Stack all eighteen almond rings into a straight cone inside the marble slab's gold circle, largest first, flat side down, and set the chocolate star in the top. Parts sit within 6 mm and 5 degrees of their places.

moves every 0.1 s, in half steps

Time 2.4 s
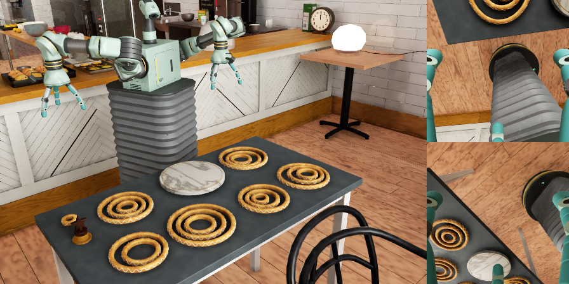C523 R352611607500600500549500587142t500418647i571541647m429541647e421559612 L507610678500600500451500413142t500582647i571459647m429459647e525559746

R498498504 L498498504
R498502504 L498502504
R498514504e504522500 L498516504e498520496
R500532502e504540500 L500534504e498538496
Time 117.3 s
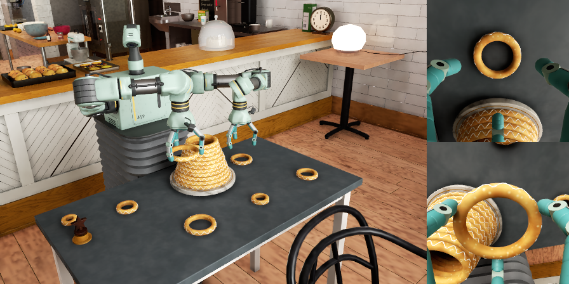C523 R471636560500600500400500509107t500438647i553531647m448530647e400579547 L525666634500600500597500475104t500560647i551470647m448470647e552612697

R538464610 L511580517
R538474608e566492531 L505556510
R538482606 L500536504
R535494602 L498516500500500500500
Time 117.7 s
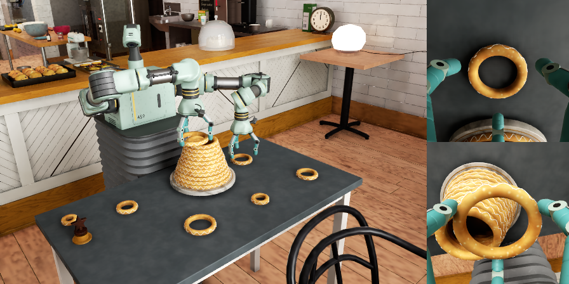C523 R479632579500600500400500509107t500438647i553531647m448530647e412576553 L526676636500600500597500475104t500560647i551470647m448470647e552619701

R533502596
R528516582
R521524565
R511528539
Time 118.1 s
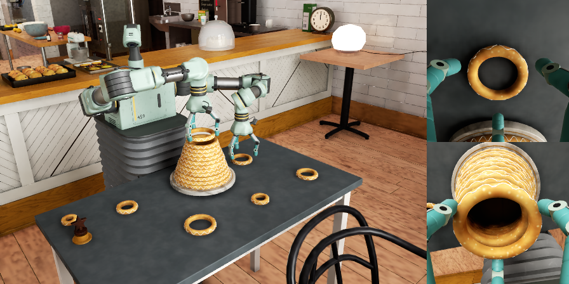C523 R484636593499600500400499509107t500438647i553531647m448530647e422578558 L526677636500600500597500475104t500560647i551470647m448470647e552619701

R503524518m519491499
hold
R496504502
hold
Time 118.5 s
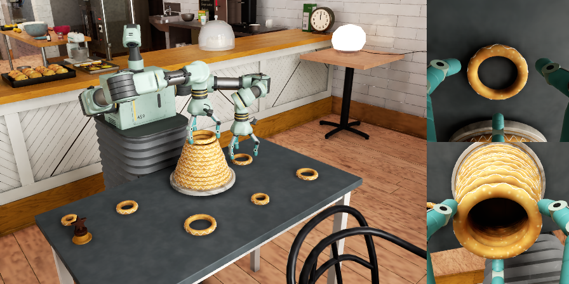C523 R485638594500600500400500509107t500438647i554531647m448530647e424580559 L526676635500600500597500474104t500560647i551470647m448470647e552619701

hold
R498498500
hold
hold
R496498498
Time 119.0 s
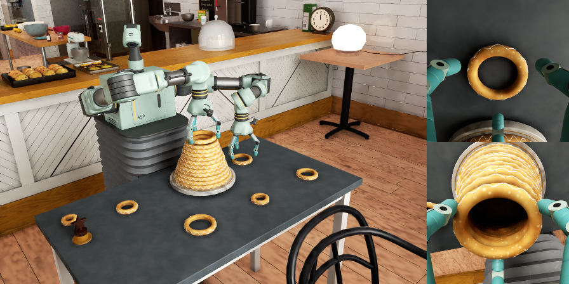C523 R485638594500600500400500509107t500438647i554531647m448530647e424580559 L526676636500600500597500474104t500560647i551470647m448470647e552619701

R496498494 L496496498
R496498494
R496498496
R496498498
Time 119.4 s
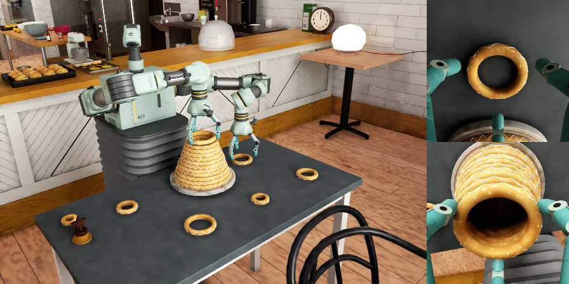C523 R484639594500600500400500509107t500438647i554531647m448530647e424580558 L526676635500600500597500475104t500560647i551470647m448470647e552619701

hold
L496498500
hold
R496500502
R496502502
R496504504t500506500i491495500m510495500
Rt500500499i500500501m500500501
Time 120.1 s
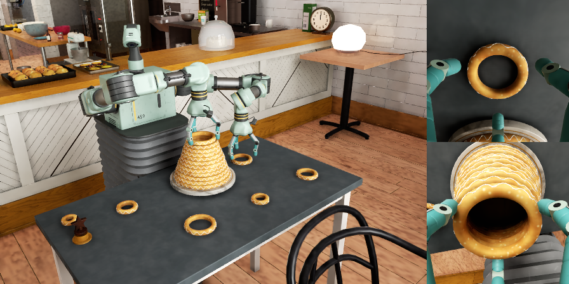C523 R484639594500600500400500509107t500437647i554531647m448530647e424580558 L526676635500600500597500474104t500560647i551470647m448470647e552619700

R496502502t500499500i501501500m499501500
Rt500498500i502501500m498501500
R498492500t500497501i503502500m497501500
R498480500t500492500i506504500m493504500
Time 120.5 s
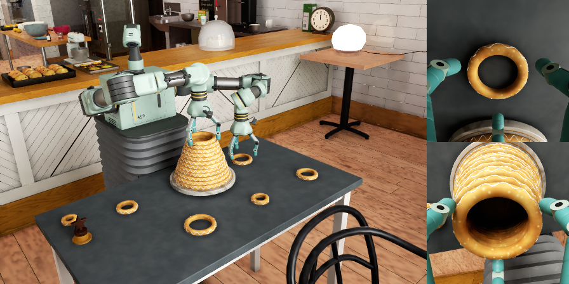C523 R484640594500600500400500508114t500434647i557532647m445532647e424581558 L526676635500600500597500474104t500560647i551470647m448470647e552619700

R498464494t500494500m493504500
R497452484500498500500
R495452462
R497460434
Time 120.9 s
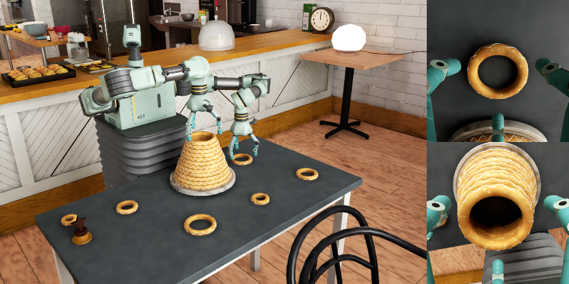C523 R484633591500600500400500508126t500428647i562535647m439536647e422576559 L526676635500600500597500474104t500560647i551470647m448470647e552619700

R496478414t500507500i497498500m503498500
R497492406
R497506402t500505500m503498500
R499518400i497498500m503498500
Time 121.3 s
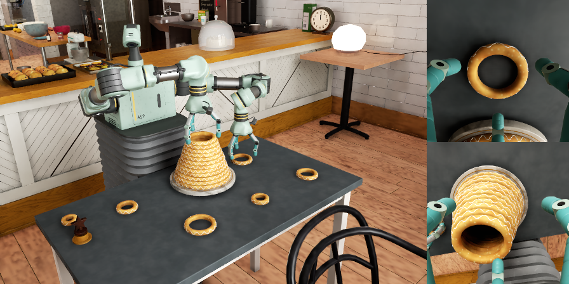C523 R484631575500600500400500508118t500435647i559534647m441534647e416575556 L526676635500600500597500474104t500560647i551470647m448470647e552619700

R498532396i496498501m504498501
R498544394t500499500i499499500m501499500
R496552392t500502500i496498500m505497500
R496562394t500508501i489494501m512493501
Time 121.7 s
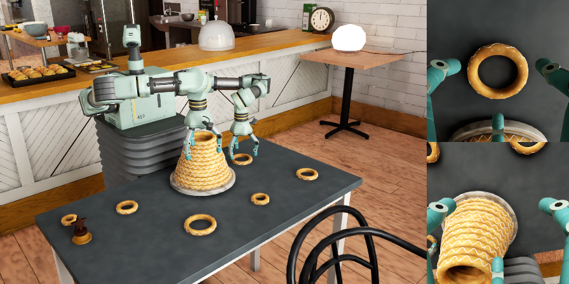C523 R484638556499600501400499508113t500435647i556532647m445532647e414581552 L526676635500600500597500474104t500560647i551470647m448470647e552619700

R496568394t500502500i498499500m502499500
R496574396t500497499i504502499m495503499
R497576398
R497580402t500497500
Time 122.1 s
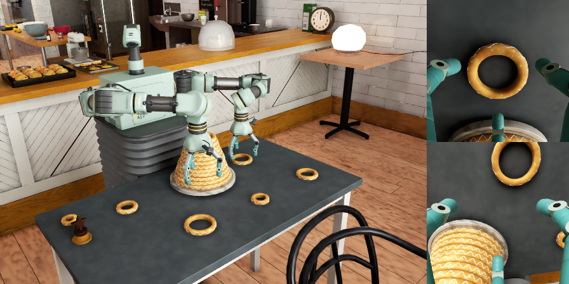C523 R484651536499600501400499508111t500436646i555531647m445531647e415590549 L526676635500600500597500474104t500560647i551470647m448470647e552619701

R497580410
R498580420i501501500
R497578434
R496574450
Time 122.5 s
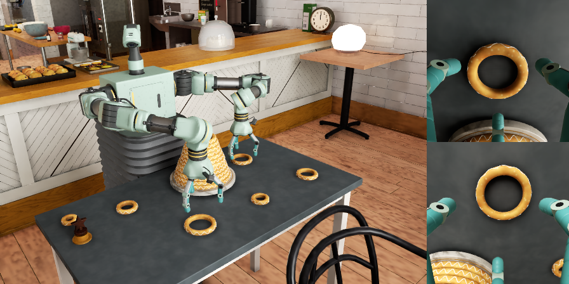C523 R484666521499600501400499508114t500434647i557532647m444532647e419601549 L526676635500600500597500474104t500560647i551470647m448470647e552619701

R496562466
R497544482
R498526494
hold
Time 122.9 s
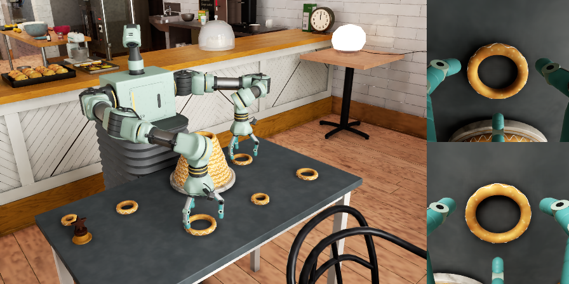C523 R484676516500600500400500508115t500434647i557533647m444532647e422608550 L526676635500600500597500474104t500560647i551470647m448470647e552619701

hold
hold
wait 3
R494496504
hold
